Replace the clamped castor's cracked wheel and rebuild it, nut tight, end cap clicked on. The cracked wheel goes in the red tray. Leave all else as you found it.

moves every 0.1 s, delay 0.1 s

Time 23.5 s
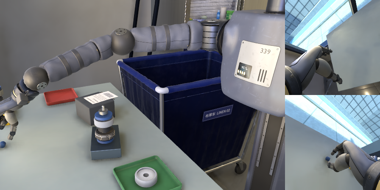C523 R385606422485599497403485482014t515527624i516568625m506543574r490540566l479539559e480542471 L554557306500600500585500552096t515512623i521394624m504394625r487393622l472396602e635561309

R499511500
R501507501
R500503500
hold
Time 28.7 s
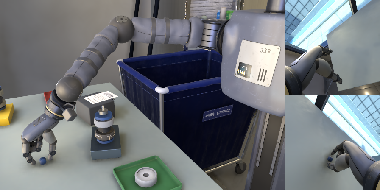C523 R425610400498600505409500459018t515524625i515570626m506544573r490540566l478540559e480529476 L554557306500600500585500552096t515512623i521394624m504394625r487393622l472396602e635560309

R501500497514500506500
R502500496516500507500e503503475
R502499496517500508500
R502501496517500508500e505507472
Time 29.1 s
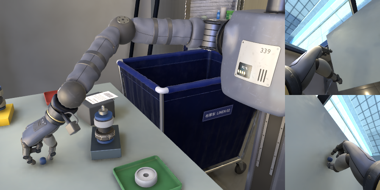C523 R425609400490597523409500459018t515524625i515570626m506544574r490540566l479539560e481529468 L554557306500600500585500552096t515512623i521394624m504394625r487393622l472396602e635561309

R501500496517500508500e506509473
R502502497517500507500e507510473
R502503497517500508500e508513473
R502503496517500508500e510518473 Le500501500
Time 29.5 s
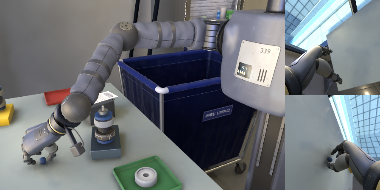C523 R425610399478584549409500459018t515524625i515570626m506544574r490540566l479539560e484534454 L554557306500600500585500552096t515512623i521394624m504394625r487393622l472396602e635561309

R502504496517500507500e510522474
R501503497516500507500e511521479
R502503498513500506500
R501502499510500505500e508516487
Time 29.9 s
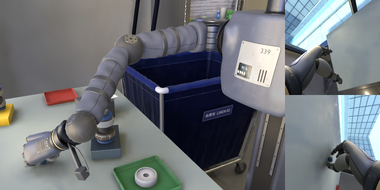C523 R425610398470569566409500459018t515524625i515570626m506544574r490540566l479539560e489542445 L554557306500600500585500552096t515512623i521394624m504394625r487393622l472396602e635561309

R500501500506500503500
R500501500
hold
hold
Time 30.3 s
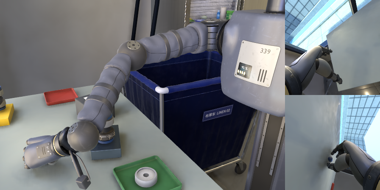C523 R425611398469564570409500459018t515524625i515570626m506544574r490540566l479539560e490545443 L554557306500600500585500552096t515512623i521394624m504394625r487393622l472396602e635561309

hold
Rt500506500i500493500
hold
Rt500506499i500492499
Rt500505499i500492499
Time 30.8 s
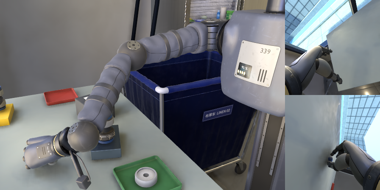C523 R425611398469564570409500459010t515529625i515564626m506544574r490540566l479539560e490545443 L554557306500600500585500552096t515512623i521394624m504394625r487393622l472396602e635561309

Rt500504500
Rt500500499i500498500
Rt501505498i501495498m500499499r500500499l500500499
Rt501510497i502491496m500500497r500500497l501500497
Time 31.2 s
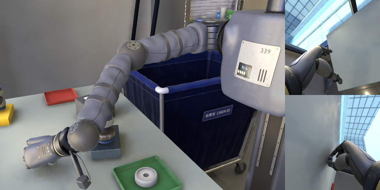C523 R425611398469564570409500459007t515530624i516560626m506544574r490540566l479539559e490545443 L554557306500600500585500552096t515512623i521394624m504394625r487393622l472396602e635561309

R500499501
R500498501m500500497r500500497l501501497
R500496500499500500500i501492498m500500497r500500497l501500497
R500495500497500499500m500500497l500500498
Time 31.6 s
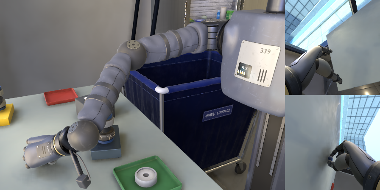C523 R426610398469565570409500459006t515531624i516559625m506544570r490540562l479540555e490544444 L554557306500600500585500552096t515512623i521394624m504394625r487393622l472396602e635561309

R500495500496500498500m500500497r500500497l500500498
R500496501494500497500
R500496500490500496500i501491497m500500497r500501497l500501498
R499494501486500494500
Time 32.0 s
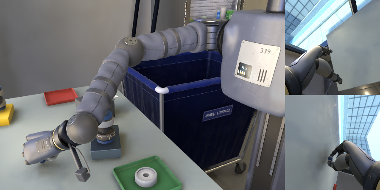C523 R426608398471570565409500459006t515531624i516559625m506544567r490540559l479540554e488542446 L554557306500600500585500552096t515512623i521394624m504394625r487393622l472396602e635561309

R499493501484500492500
R499494501483500492500m500500497r500501498l500501499
R499495501483500492500
R499495501483500493500e492494526
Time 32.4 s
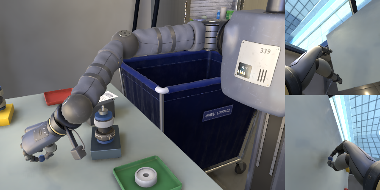C523 R425606398480588544409500459006t515531624i516559625m507544563r490541557l478541552e483539460 L554557306500600500585500552096t515512623i521394624m504394625r487393622l472396602e635561309

R499496501483500493500m500501499r499502499l500501499
R500497501483500492500
R500498501483500492500
R499499501483500492500
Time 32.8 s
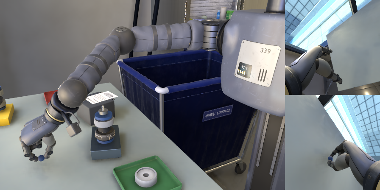C523 R426605397490597523409500459006t515531624i516559625m507545562r490543556l478542551e481538468 L554557306500600500585500552096t515512623i521394624m504394625r487393622l472396602e635561309

R499500501483500492500
R499500501483500492500
R499500501483500493500
R499502502483500493500
